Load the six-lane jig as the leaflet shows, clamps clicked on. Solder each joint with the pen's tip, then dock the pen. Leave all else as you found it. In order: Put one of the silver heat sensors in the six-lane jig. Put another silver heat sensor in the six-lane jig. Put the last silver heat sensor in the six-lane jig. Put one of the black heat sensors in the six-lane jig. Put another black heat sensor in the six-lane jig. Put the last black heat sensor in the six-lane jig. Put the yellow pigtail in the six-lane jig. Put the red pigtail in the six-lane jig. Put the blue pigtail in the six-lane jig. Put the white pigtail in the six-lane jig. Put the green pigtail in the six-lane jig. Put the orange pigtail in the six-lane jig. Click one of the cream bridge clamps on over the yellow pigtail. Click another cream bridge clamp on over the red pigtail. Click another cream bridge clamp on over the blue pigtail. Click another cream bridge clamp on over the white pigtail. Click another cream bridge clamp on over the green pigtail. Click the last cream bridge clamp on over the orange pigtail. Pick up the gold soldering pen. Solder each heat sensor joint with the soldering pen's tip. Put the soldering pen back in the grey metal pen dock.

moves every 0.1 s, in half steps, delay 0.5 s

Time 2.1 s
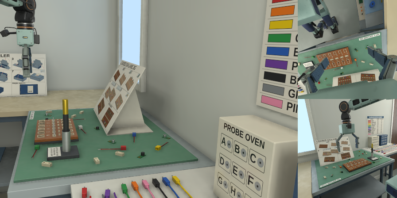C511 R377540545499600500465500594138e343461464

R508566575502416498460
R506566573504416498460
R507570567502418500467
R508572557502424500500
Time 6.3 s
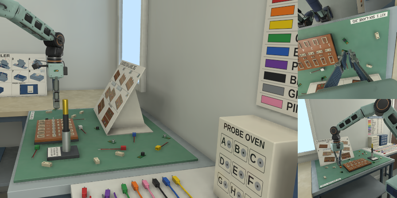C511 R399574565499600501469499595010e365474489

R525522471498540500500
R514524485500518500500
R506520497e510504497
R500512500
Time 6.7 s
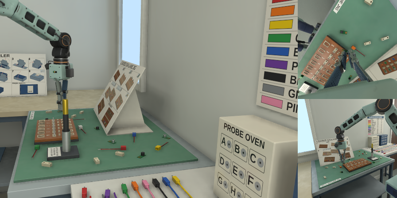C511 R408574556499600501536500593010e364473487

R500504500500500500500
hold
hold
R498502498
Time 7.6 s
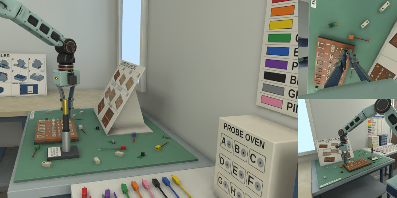C511 R415580550499600501566500575010e366473486

hold
hold
R502502500500500500514
hold
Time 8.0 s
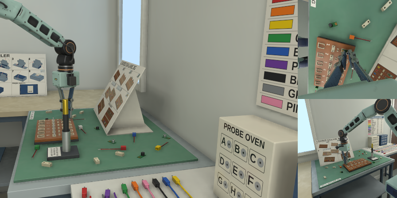C511 R414581549499600500566501575010e366474487

hold
hold
R505486492
R516462482
R541458458500498500500
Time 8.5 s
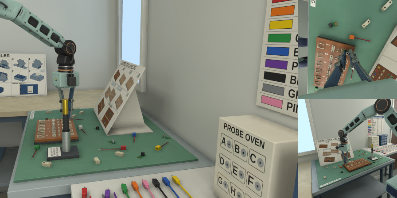C511 R414582549499600500566501575018e366474487

R568478429500496500500
R588496411500496500500
R591502407500496500500
R591504407500496500500
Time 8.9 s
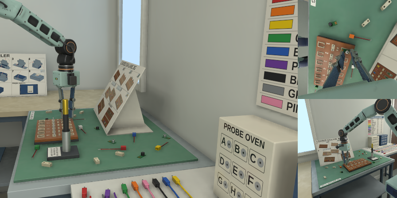C511 R415579548499600500566501575024e366473487

R593504408500496500500
R597502408500496498500
R598498412500496498500
R593500420500496500500
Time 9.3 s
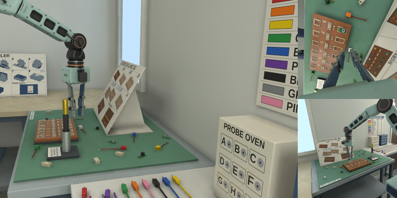C511 R431575533500600500564500577024e369472480

R589506425498496500500
R568520445
R542534468500498498500
R520534486
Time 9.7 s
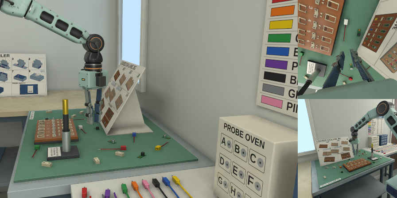C511 R452575513500600501561499579024e378475475

R506516497
hold
hold
hold
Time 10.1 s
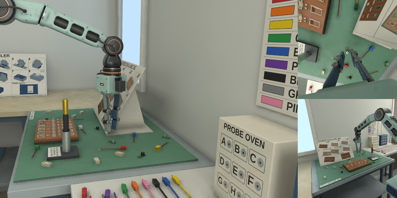C511 R468577500499600501559500580024e390482472

hold
R498510498500508500500
R496522496498514500500
R498526498
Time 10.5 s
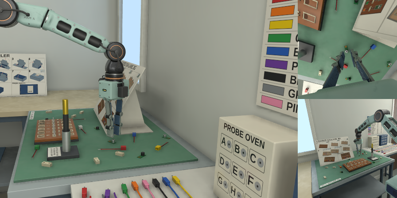C511 R471581498500600501559499581024e392484471

R498524500500502500500
R500514500
hold
hold
hold
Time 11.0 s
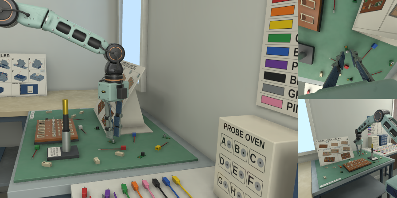C511 R471584498500600500563500577024e392484472

R500500500500500500483
hold
hold
hold
hold
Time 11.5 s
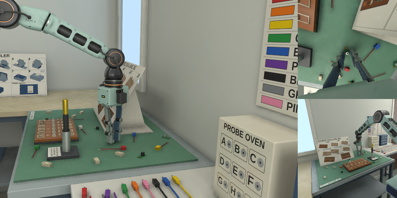C511 R471587497500600500564500577024e393485472

hold
R498484502500496500500
R496454504500488500500
R474438513500472500500
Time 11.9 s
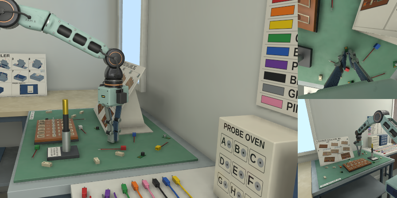C511 R471587497500600500564500577010e393485472

R440442532500452502500
R412460547500440500500
R397480555500436500500
R395496555500436502500
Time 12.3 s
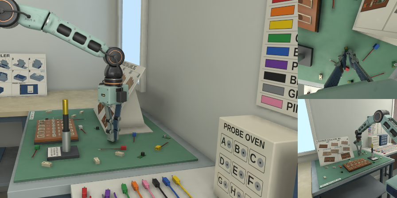C511 R470584498500600500562500578010e393484472

R395500557500436502500
R400502553500438502500
R412508547500446502500
R432518537500460502500
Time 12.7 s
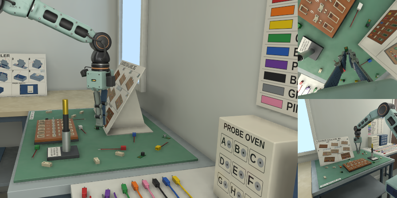C511 R456574505501600501529499596010e382476470

R455524525500478502500
R476526513500490502500
R493522505
R498516500
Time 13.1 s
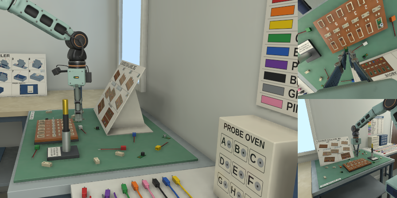C511 R433574517500600501481500598010e369469469

hold
hold
hold
R500502500
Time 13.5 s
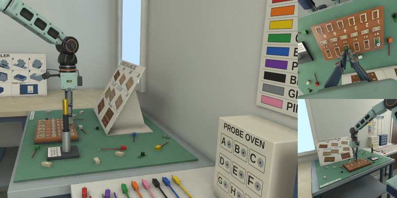C511 R424579521500600500466500594010e366468470

hold
R500504502
R502506502
R502504500500500498500
R502502500
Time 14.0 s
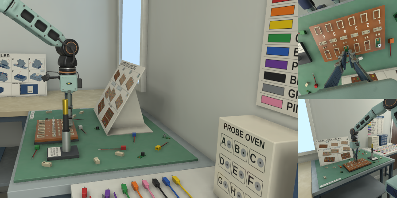C511 R424580521499600500466500594010e367468470

hold
hold
R500500500500500500513
hold
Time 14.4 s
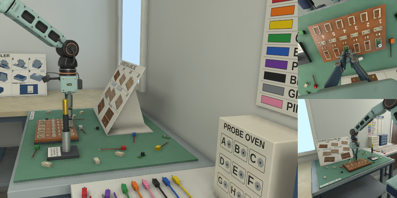C511 R424581522500600500466500594010e367468470

hold
hold
hold
hold
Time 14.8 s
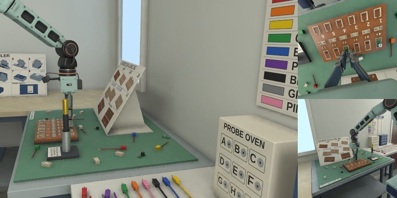C511 R424581521500600500466500594010e367468470

R506486497505500494500
R517460490514500483500
R543454477519498474500
R581468463519498470500
R607486457515498475500
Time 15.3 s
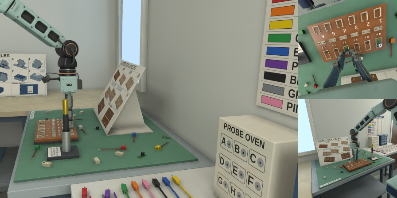C511 R425581521500600500466500594023e367468470

R616492454508498481500
R618496455504498486500
R617498457503496488500
R621498459501496490500
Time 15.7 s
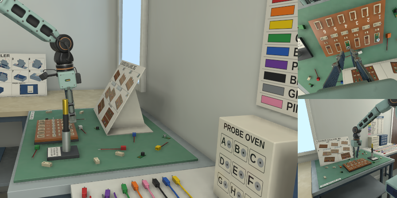C511 R429575519512599509465495594023e360465465

R623496465501498490500
R623498477501498492500
R624500491499498492500
R623504512499498492500
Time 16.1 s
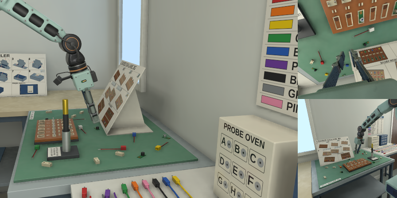C511 R451573511525595517463493593023e366466462

R619506537499498494500
R611510552499498494500
R596520559497500494500
R569530550499500494500
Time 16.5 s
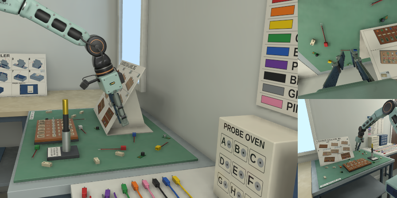C511 R481572503531593519460494592023e383475461

R539540532
R519534514500500496500
R507518509
R500504504
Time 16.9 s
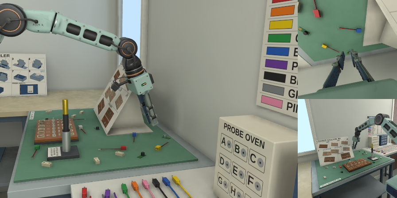C511 R507573509534592519458497591023e402493467

hold
hold
hold
hold
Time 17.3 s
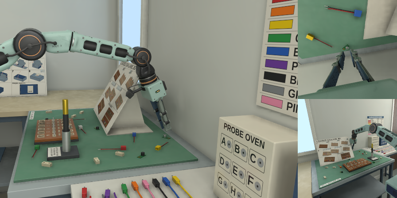C511 R518580516535592518458499591023e411507473

R500498502
hold
hold
hold
R500512500
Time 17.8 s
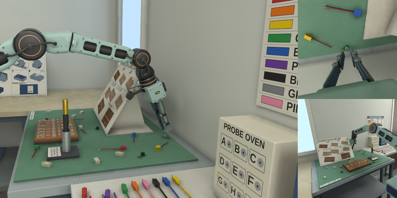C511 R518581516536591518458499591023e411507473

R500522500
R498526500500502500500
R498522498
R498514500
hold
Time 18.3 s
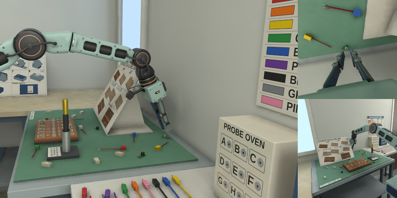C511 R518581516536591518458499591023e411507474

hold
hold
R500500500500500500484
hold
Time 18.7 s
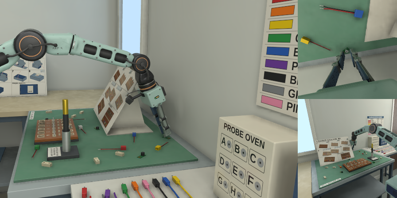C511 R518586516536591518459499591023e411507474

hold
hold
hold
hold
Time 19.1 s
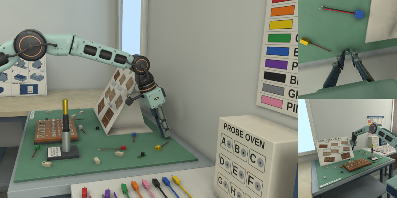C511 R517586516536591518459499591023e411507474

R500484500502506502500
R496454498503514506490
R476442481508532515500
R442454457513556526500
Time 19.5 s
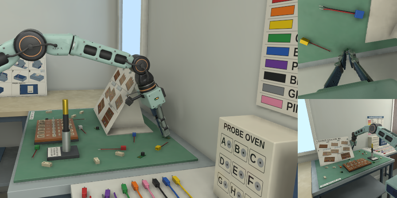C511 R517586516536591518459499591010e411507474

R413472448515570530500
R396490454511576529500
R387500467503578528500
R385500485497576526500e445448520
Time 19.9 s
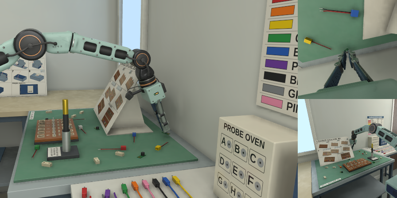C511 R516580516535592517466496594010e410507474

R382496497492578521500
R381496503486580519500
R383496505482580514500
R387498504479578510500
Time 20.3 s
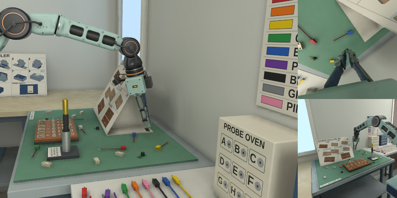C511 R500575506524596512514484598010e401493472

R385498501475576505500
R383500501472578499500
R391502500470572495500
R400506497471566493500
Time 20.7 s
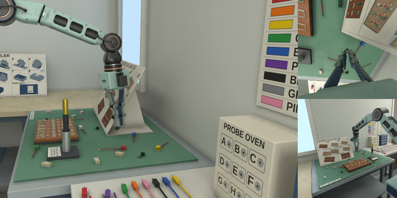C511 R472574504510599494574497568010e387482478

R420512497477550493500
R444522498486528496500
R470526499492512499500
R488522499
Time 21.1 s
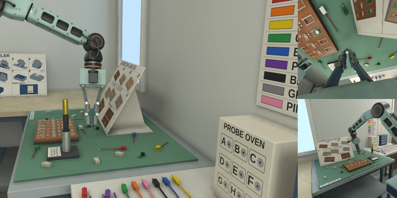C511 R450574504501597476597505522010e374477486

R498516500
R500508500502500500500
hold
R500498500
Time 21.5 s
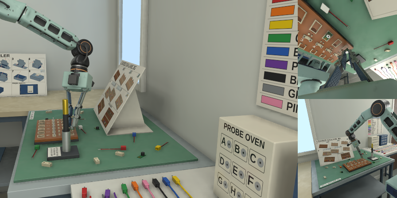C511 R432576503494592462599500485010e367476491

hold
R500500500
R500504500
R500506498
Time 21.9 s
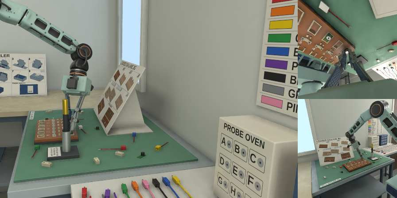C511 R431580503493592461599500483010e367477493

R500506498
R500504500
hold
R502502500
R502502500
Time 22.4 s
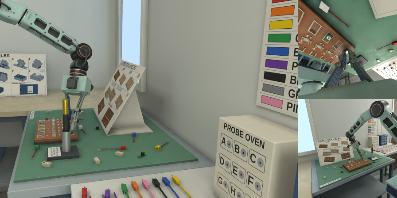C511 R431580503493592461599500483010e367477493

hold
hold
R500500500500500500513
hold
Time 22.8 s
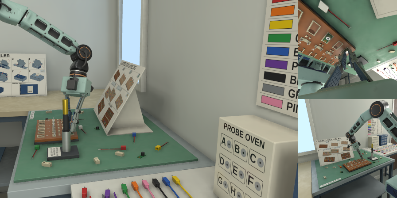C511 R431581503493592461599500483010e367477493

hold
hold
hold
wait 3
R500496500500498502500
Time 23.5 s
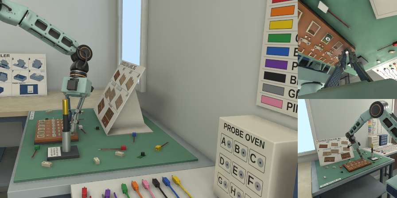C511 R431581503493592461599500483010e367477493

R502478504504484504500
R507462513509468509500
R515466526515448514500
R524482539518432518500
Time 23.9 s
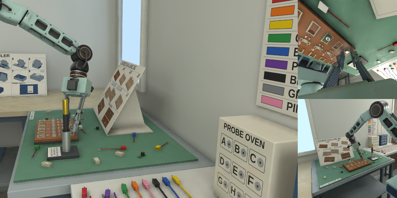C511 R431581503493592461599500483023e367477493

R527490543518426518500
R527494545519424514500
R527498545519422512500
R527500545517420510500
